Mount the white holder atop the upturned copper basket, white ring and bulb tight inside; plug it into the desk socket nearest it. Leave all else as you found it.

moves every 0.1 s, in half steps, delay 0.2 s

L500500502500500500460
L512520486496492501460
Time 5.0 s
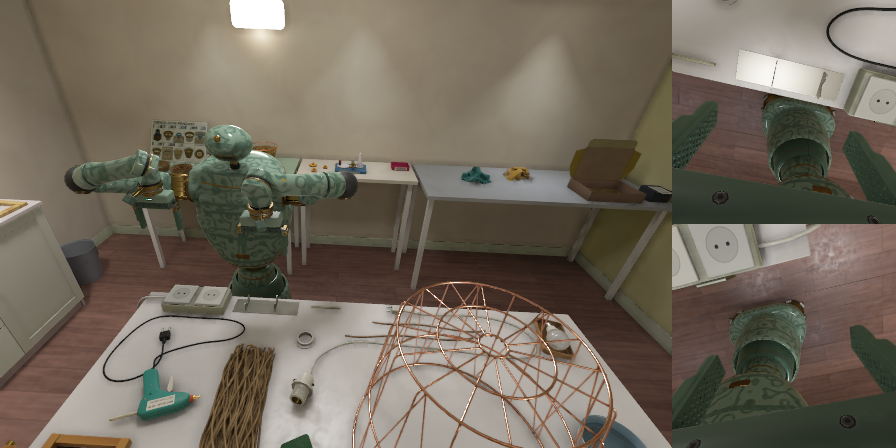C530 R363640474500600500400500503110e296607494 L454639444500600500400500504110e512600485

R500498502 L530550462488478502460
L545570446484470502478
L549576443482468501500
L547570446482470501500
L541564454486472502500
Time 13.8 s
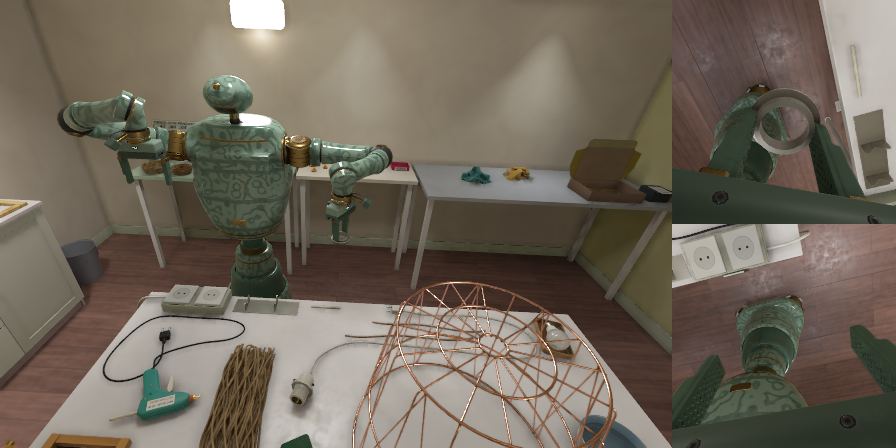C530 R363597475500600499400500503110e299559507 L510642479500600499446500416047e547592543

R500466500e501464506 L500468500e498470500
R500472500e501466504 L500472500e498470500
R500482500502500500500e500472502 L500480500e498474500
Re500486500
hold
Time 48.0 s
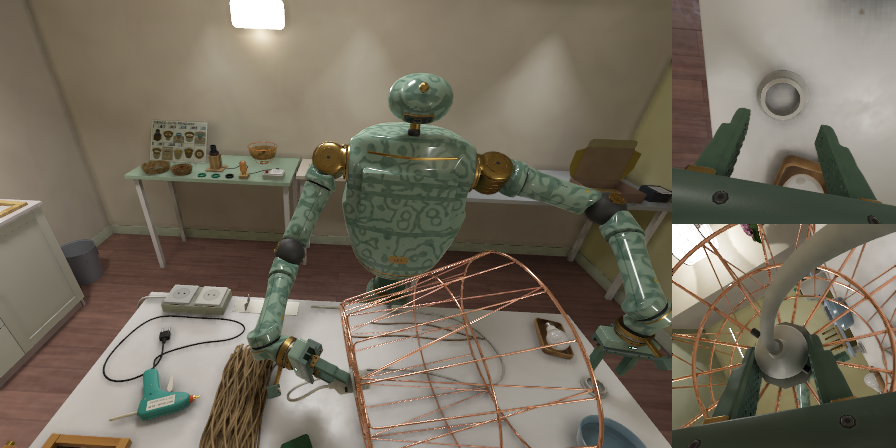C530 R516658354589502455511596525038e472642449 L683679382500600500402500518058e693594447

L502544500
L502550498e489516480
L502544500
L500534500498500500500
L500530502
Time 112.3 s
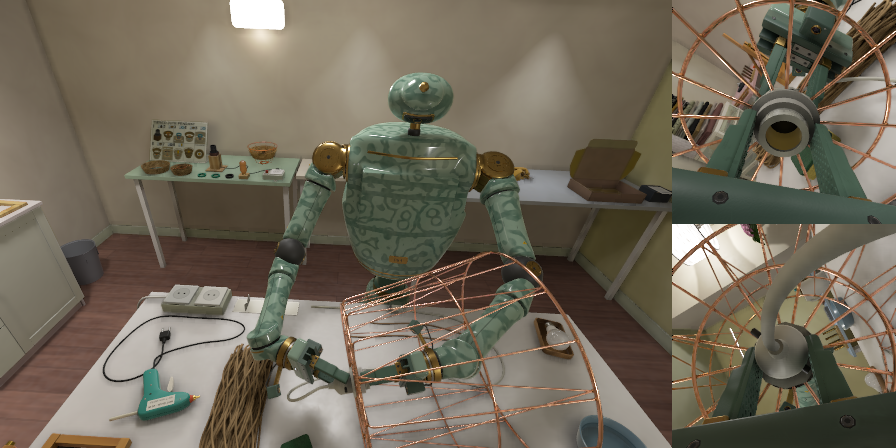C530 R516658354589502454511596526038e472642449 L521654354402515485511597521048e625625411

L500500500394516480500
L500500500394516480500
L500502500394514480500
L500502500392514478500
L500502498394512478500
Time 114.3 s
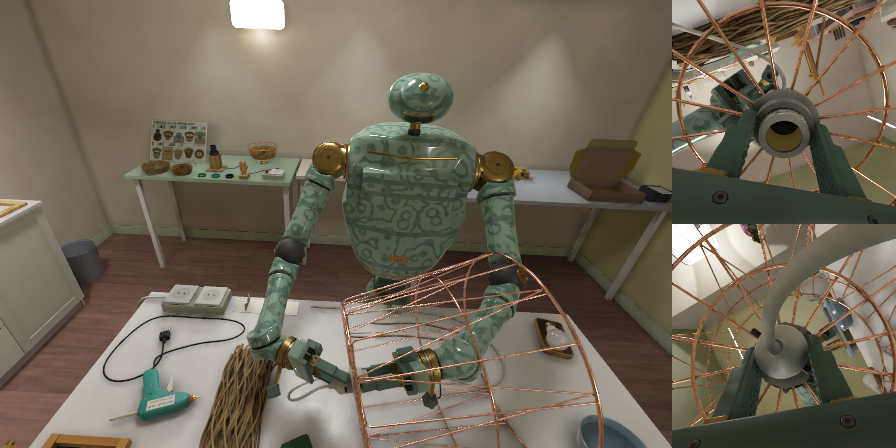C530 R516658354589502455510596525038e472642449 L521654354402516486502440420048e621633416

L500498498464502495500
L500498498462502494500
L502498500472502498500
R500498502500502500500 L500498502502500500500
L500498502
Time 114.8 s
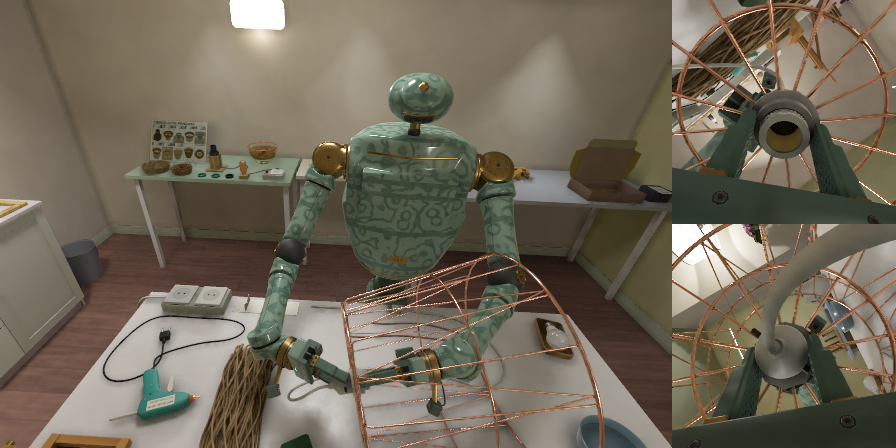C530 R516658354589501454511597522038e472642450 L521654353402516485496420441048e621634417

hold
R500500500
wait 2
L500498502494500499500
L500498502486502498500
L500498502484504498500
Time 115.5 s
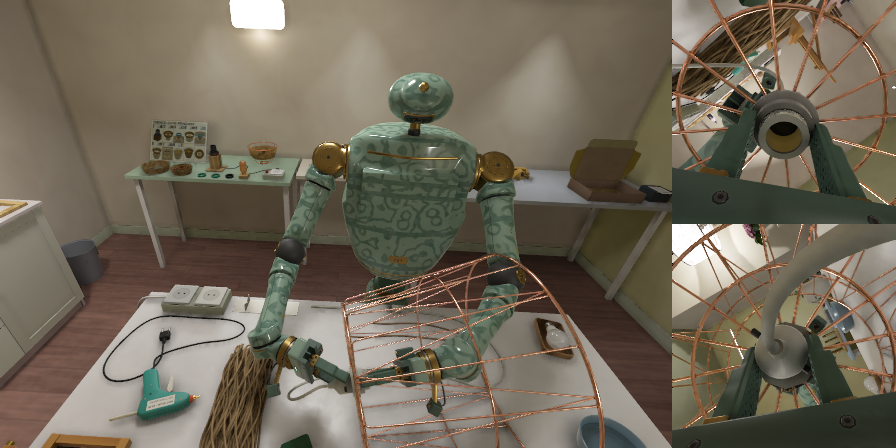C530 R516658354588502453510597523038e472642450 L520654354402516485496420440048e621633417

L500500502484504498500
L500500502484502498500
L500500502490502497520
hold
L500498500496500499500
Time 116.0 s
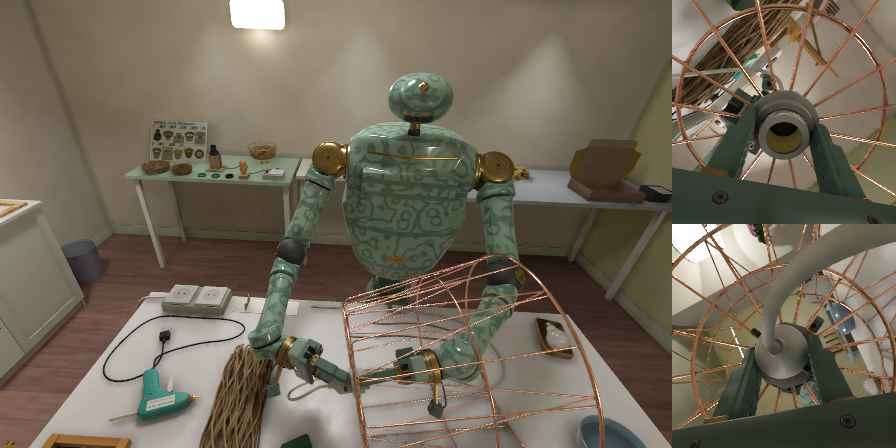C530 R516658354588501453511597522038e472643450 L520654354402516485494416446062e620633417

L502498500
hold
hold
L504498503543492509506
L506498503589486515500
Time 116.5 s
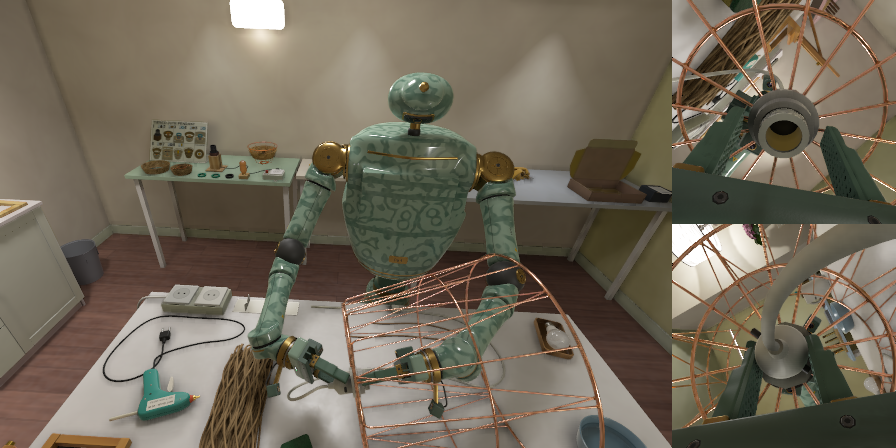C530 R516658354588502453510597524038e472643450 L521654354402516485494415447068e621633417

R500498500500498500500 L508498501605484518500
L510498501607482516500
L510498503607482516500
L512498504608482518500
L512496504608482518500
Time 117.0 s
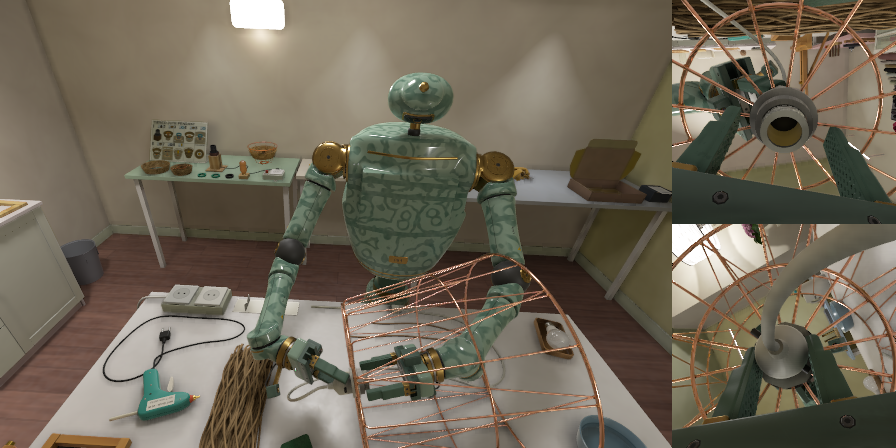C530 R516658354589502454510597524038e472642450 L523654354402516485514492401074e624632416

L514496504607482516500
L516496504607482516500
L517496505606482518500
L519496505606482518500
L521496505608482518500
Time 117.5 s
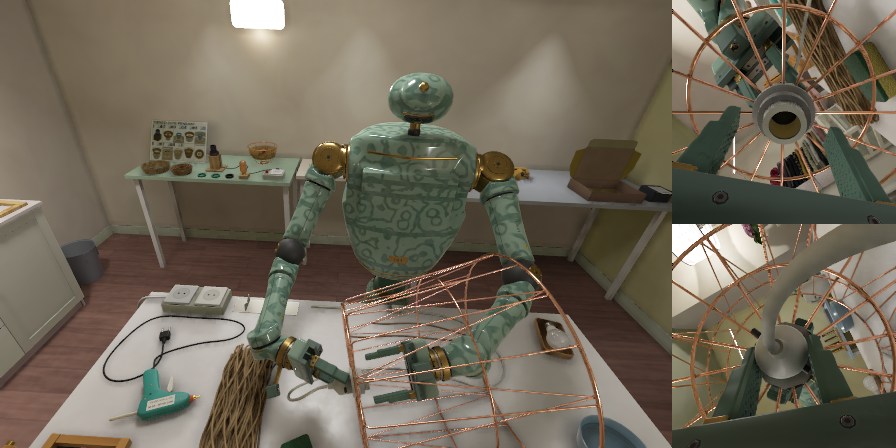C530 R516658354589502454510597524038e472642450 L527653355402516485521587455074e630629414

L523494506609482516500
L525494506607482516500e532472489
L529494506606482518500e534472491
L533492507606482518500
L537492508606484518500
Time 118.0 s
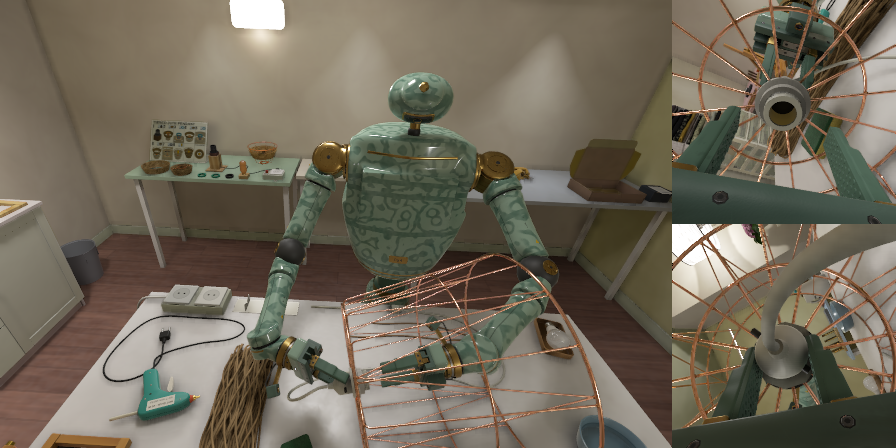C530 R516658354589502454510597524038e472642449 L533652356402516485507589545074e639623412

L539492508605484518500
L543492509605484518500
L549492509609484516500
L553490510607484516500
L557488513599482517500
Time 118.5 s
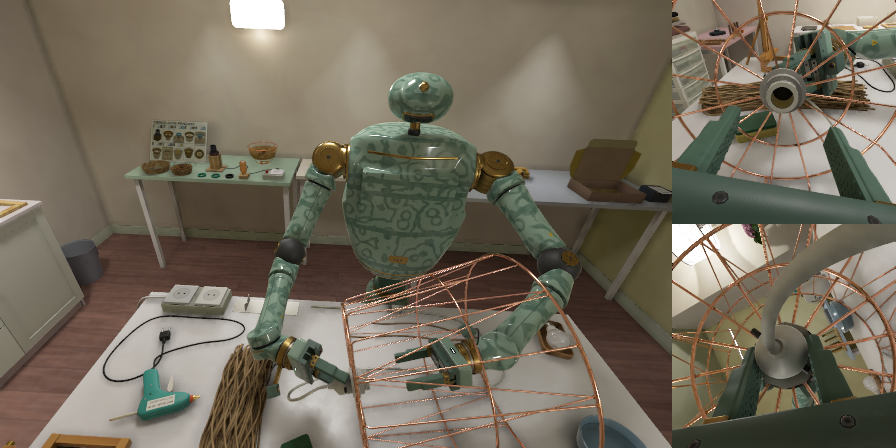C530 R516658354589502454510597524038e472642449 L545651357402516485486508599074e649615411

L574490517565484514500
L591492526525484508500
R502498502 L596500537508484501500
L592508546506484499500
L589514554506486499500
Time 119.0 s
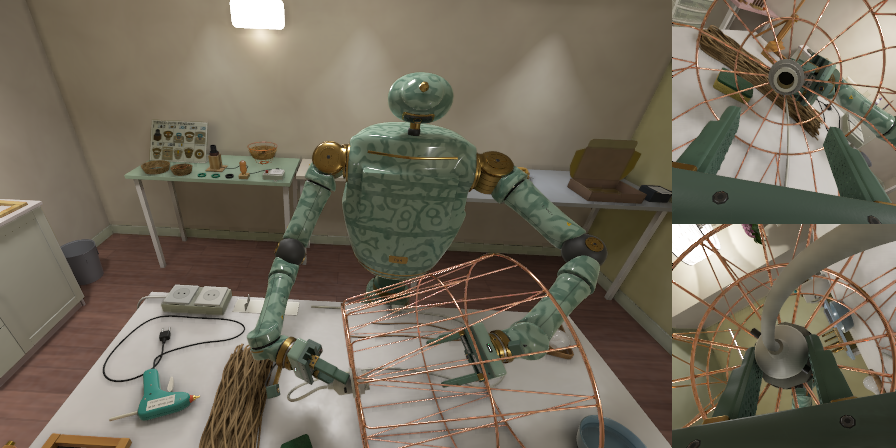C530 R516658354589502454510597524038e472642450 L567649363404516477472457586074e668610420

L589514556507488497500
L586514558507488493500
L586516560510488489500
L586518562512490488500
L586518562512492486500
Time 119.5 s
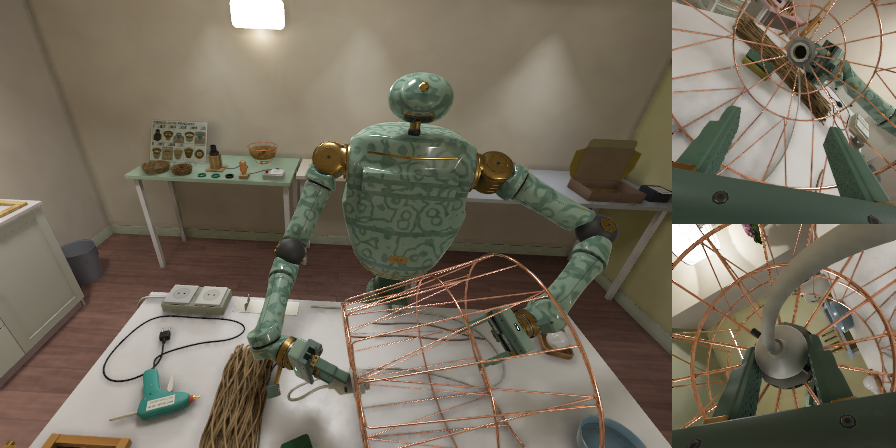C530 R516658354589502454510597524038e472642450 L591653378409523466459453578074e687604440

L586518560515494482500
L586518560517494480500
L588518558521494479500
L587518556524494475500
L581518551524496473500
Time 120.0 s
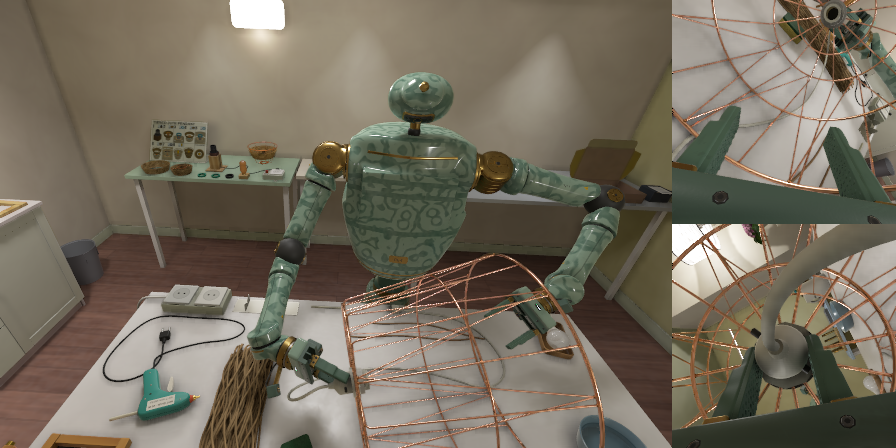C530 R516658354589502454510597524038e472642450 L618659395419546465443449565074e697589458

L576518544525498471500
L571518537527498472500
L566516530527498472500
L561516523526500474500
L558516519527500472500
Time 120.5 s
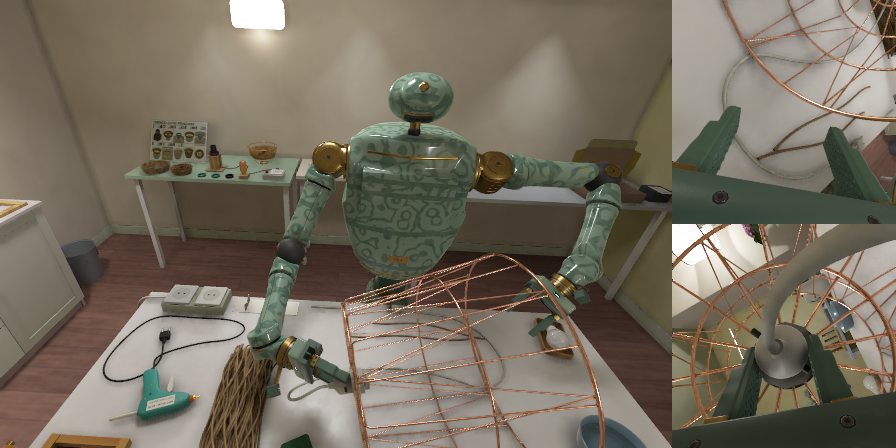C530 R516658354589502454510597524038e472642450 L636662405433570475430452552074e699578469

L554514514527500472500
L551514512526500474500
L547514507526500474500
L544512505526502474500
L542512500526502474500
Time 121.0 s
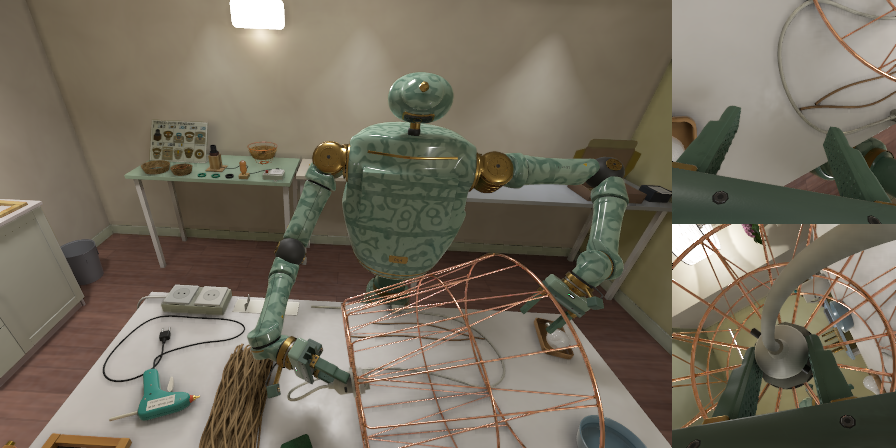C530 R516658354589502454510597524038e472642450 L650666409453588494419459541074e698577468

L541512498528502474500
L535512495528502474500
L533512495528502476500
L531512493528502476500
L528510490528502476500
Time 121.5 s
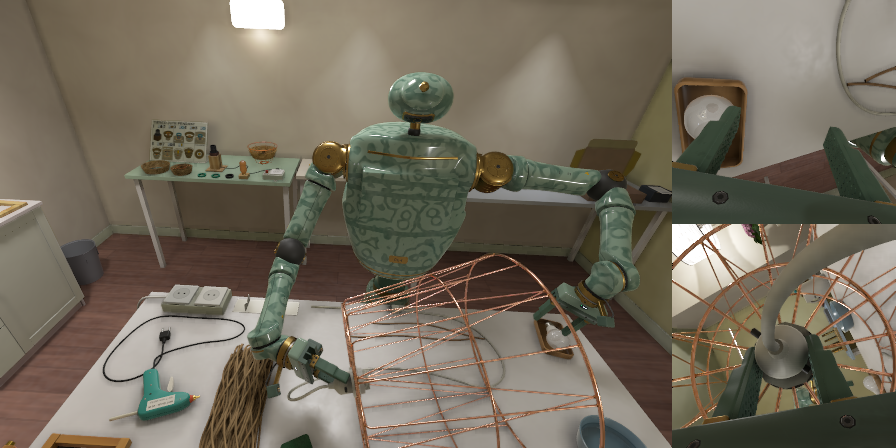C530 R516658354589502454510597524038e472642450 L662670408477595521410471532074e697585459

L526510490528504476500
L524512489528504476500e476536442
L522512491528504478500
L520510491528502478500
L519512495530502478500
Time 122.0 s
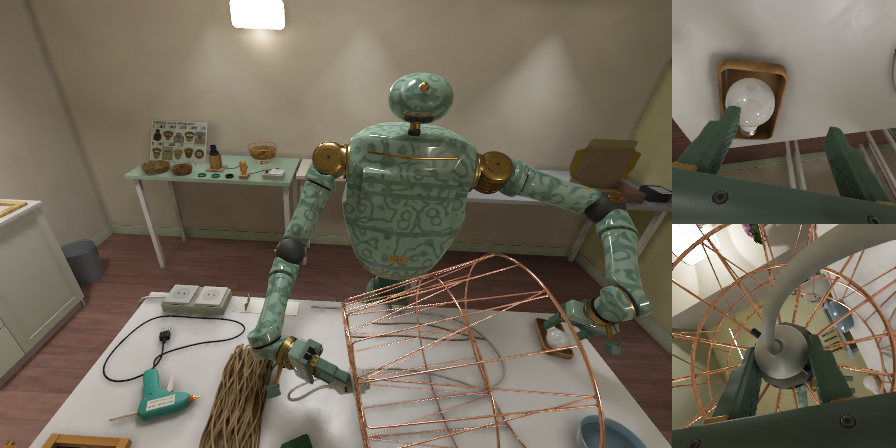C530 R516658354589502454510597524038e472642450 L668673405496590543406482529074e692596446

L517512496530504478500
L514510498530504478500
L512508502530502478500
L511508510532502478500
L508508513529500480500e459508453
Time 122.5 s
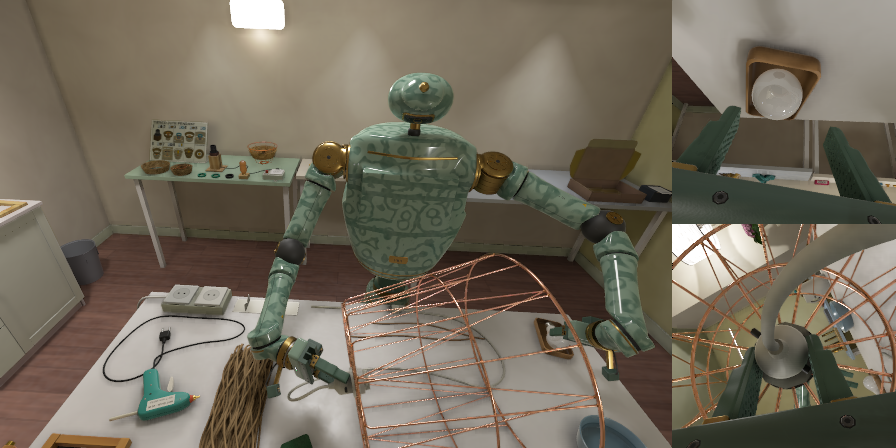C530 R516658354589502454510597524038e472642450 L673676404515573566404494527074e682602431

L505502509516500488500e474500470
hold
L502500502
hold
L500504502
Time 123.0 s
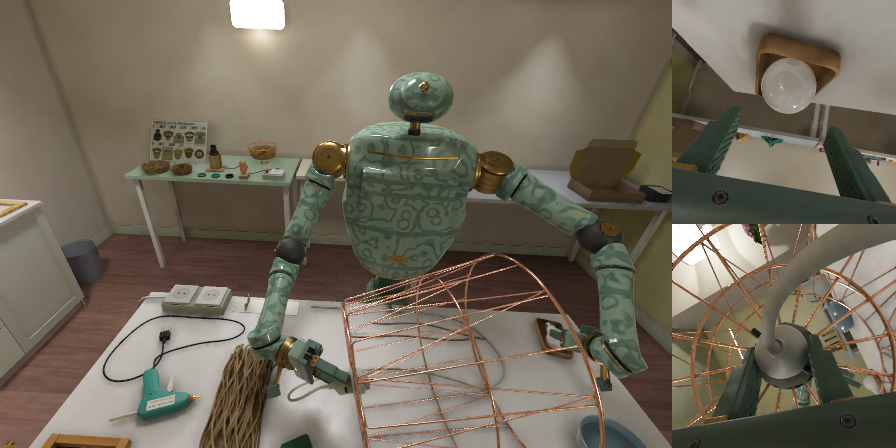C530 R516658354589502454510597524038e472642449 L674677406521562575404500527074e676603424

L501520506
L502538514502500498500e490518497
L505540521e494518501
L507530523e502514510
L508524526
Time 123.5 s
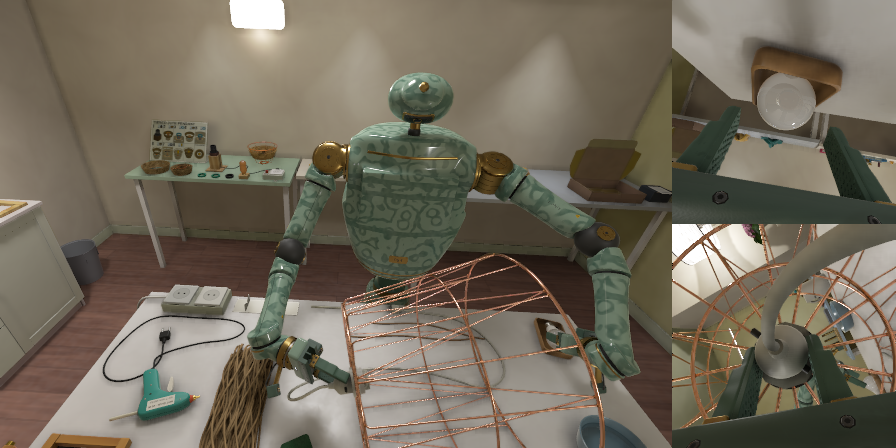C530 R516658354589502454510597524038e472642450 L675684409522561576404500527074e674606424

L508522528
L505516523
L502510514
L503506509
hold
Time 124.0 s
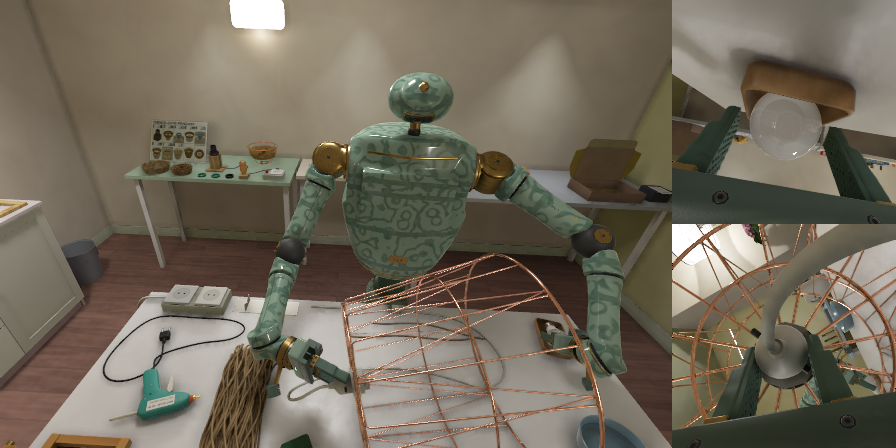C530 R516658354589502454510597524038e472642450 L676689415522561576404500527074e676609428

L502500502
L500500502500500500480
hold
hold
hold
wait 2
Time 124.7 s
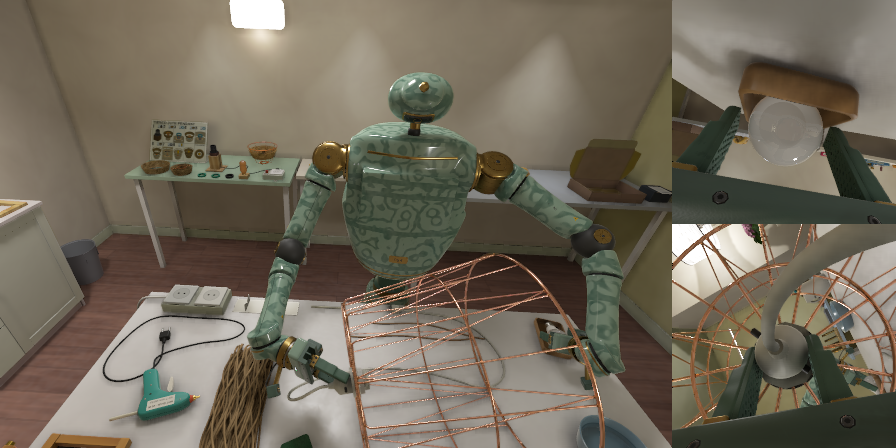C530 R516658354589502454510597524038e472642450 L676689415522561576404500527057e676609428

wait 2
L500476502
L500454502498500500500
L500448500495500503500
L498452502495498507500
L494456501488496514500
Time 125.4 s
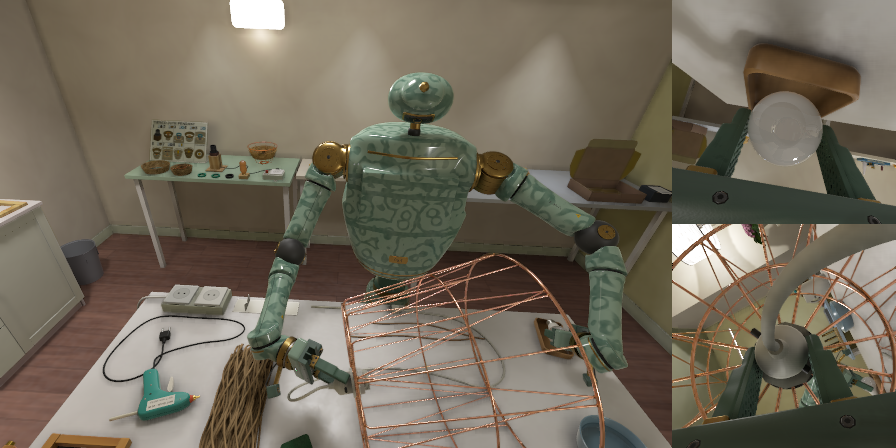C530 R516658354589502454510597524038e472642450 L677683415522562575404500527057e681604430

L488460502481494521500
L483462504476492525500
L479462505476492527500
L475464504476492527500
L471466504476492525500
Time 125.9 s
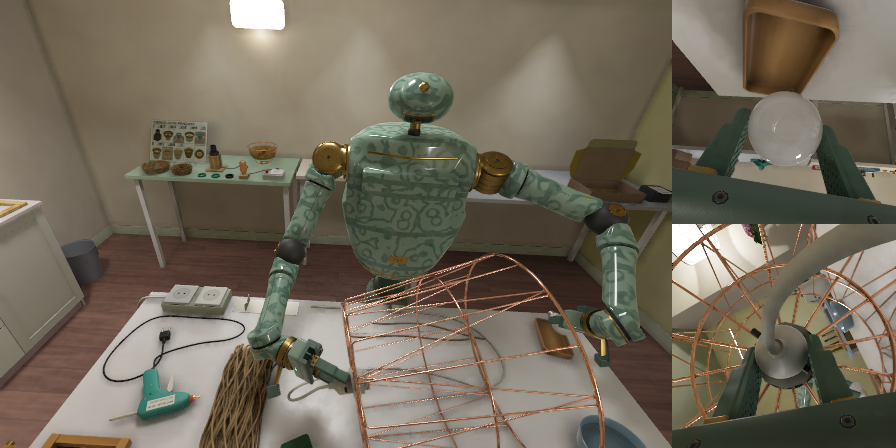C530 R516658354589502454510597524038e472642450 L674672415506576564404488524057e691594443

L469468505476490525500
L467472503476490527500
L465476501476490527500
L462478498478490527500
L460480496478490527500
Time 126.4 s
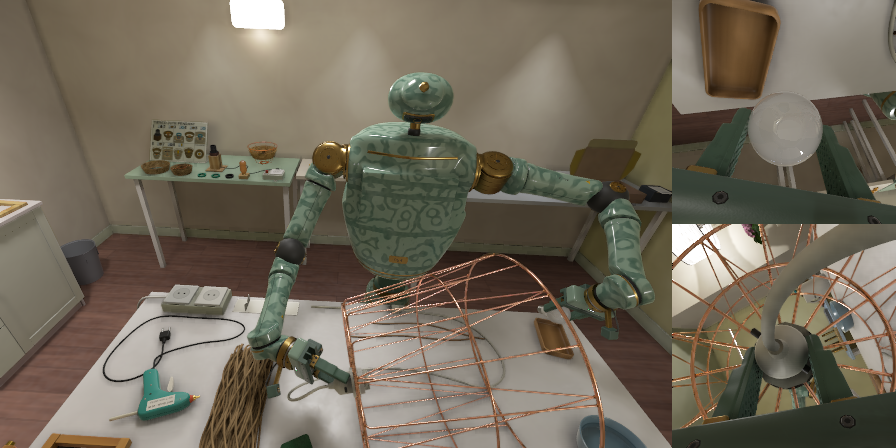C530 R516658354589502454510597524038e472642450 L665663416482588545407470522057e697586457

L458482494478488527500
L455482491478488527500
L453484489478490527500
L452488485478490527500
L452490483478490527500
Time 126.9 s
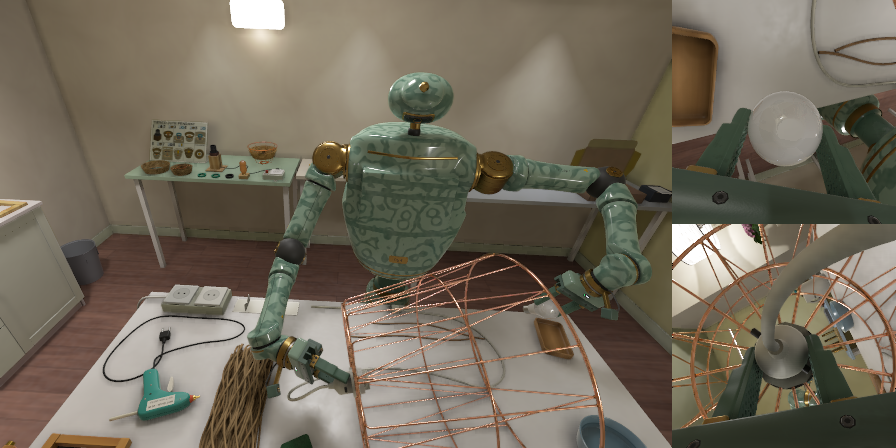C530 R516658354589502454510597524038e472642450 L654658415456587523415452521057e698580466

L450490480478490527500
L447490476477490529500
L444490471477490529500
L442492469477490529500
L438492466477490529500
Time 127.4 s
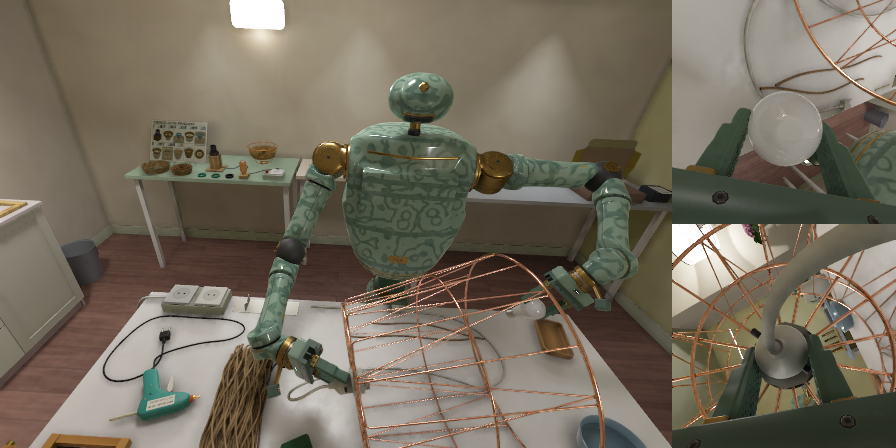C530 R516658354589502454510597524038e472642450 L640655409434575501428436525057e699580469

L435492462478492527500
L432494457478492527500
L428494455477492529500
L423494450477492529500
L419492445476494527500
